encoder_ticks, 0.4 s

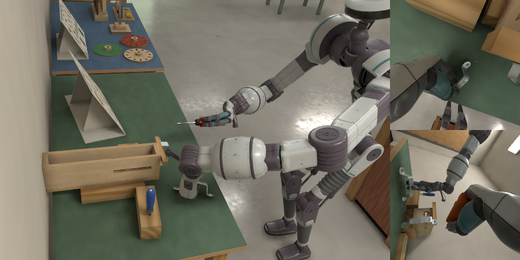R joints 34 29 -35 117 0 -7 -28, 703 10 999, 98 16 -14, -6 86 51, 36, tips 26 30 154, 30 87 155, 5 85 154. L joints 102 37 -103 61 111 -79 77, 779 220 853, -51 -67 -54, -25 -49 84, 2, tips 21 -47 153, 29 -69 155, 6 -69 154. Torso joints 490. Base. Camera 1146 1197 1888, -26 -76 -60, -97 23 13
2438,2374,1645,3378,2045,1965,1726,36,26,30,154,30,87,155,5,85,154,3208,2464,881,2746,3313,1150,2920,2,21,-47,153,29,-69,155,6,-69,154,490,0,0,2048

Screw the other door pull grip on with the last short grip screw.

2438,2374,1645,3378,2046,1963,1726,20,27,58,146,30,69,150,5,79,151,3229,2465,854,2779,3286,1168,2962,0,25,-70,144,29,-53,149,6,-61,151,491,0,0,2048
